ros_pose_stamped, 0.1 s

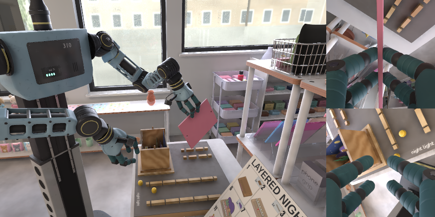R 445 -3 211, 9 58 -81, 17 -81 -56, 16, tips 19 -16 131, 19 16 131, -19 16 131, -19 -16 131. L 517 320 265, 36 31 -88, -90 36 -25, 0, tips 19 7 130, 19 -8 130, -19 -8 131, -19 8 130. Base. Camera 884 -422 637, -53 75 -39, 82 57 -2
right_pose: {position: {x: 0.4453, y: -0.0029, z: 0.2113}, orientation: {x: -0.949, y: -0.069, z: -0.071, w: 0.298}}
right_gripper: {position: 0.0156}
right_thumb: {thumb_x: 0.0188, thumb_y: -0.0159, thumb_z: 0.1310}
right_index: {index_x: 0.0186, index_y: 0.0158, index_z: 0.1307}
right_middle: {middle_x: -0.0186, middle_y: 0.0158, middle_z: 0.1311}
right_ring: {ring_x: -0.0186, ring_y: -0.0158, ring_z: 0.1307}
left_pose: {position: {x: 0.5170, y: 0.3196, z: 0.2650}, orientation: {x: -0.564, y: 0.788, z: 0.019, w: 0.245}}
left_gripper: {position: 0.0000}
left_thumb: {thumb_x: 0.0186, thumb_y: 0.0072, thumb_z: 0.1300}
left_index: {index_x: 0.0186, index_y: -0.0080, index_z: 0.1304}
left_middle: {middle_x: -0.0186, middle_y: -0.0075, middle_z: 0.1308}
left_ring: {ring_x: -0.0186, ring_y: 0.0078, ring_z: 0.1303}
base: {forward: 0.0000, left: 0.0000, turn_left: 0.000}

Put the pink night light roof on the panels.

right_gripper: {position: 0.0157}
right_thumb: {thumb_x: 0.0188, thumb_y: -0.0161, thumb_z: 0.1311}
right_index: {index_x: 0.0186, index_y: 0.0153, index_z: 0.1306}
right_middle: {middle_x: -0.0186, middle_y: 0.0154, middle_z: 0.1310}
right_ring: {ring_x: -0.0186, ring_y: -0.0159, ring_z: 0.1307}
left_pose: {position: {x: 0.4965, y: 0.2956, z: 0.2675}, orientation: {x: -0.415, y: 0.853, z: 0.076, w: 0.307}}
left_thumb: {thumb_x: 0.0186, thumb_y: -0.0168, thumb_z: 0.1149}
left_index: {index_x: 0.0186, index_y: 0.0272, index_z: 0.1031}
left_middle: {middle_x: -0.0186, middle_y: 0.0296, middle_z: 0.1021}
left_ring: {ring_x: -0.0186, ring_y: -0.0282, ring_z: 0.1029}
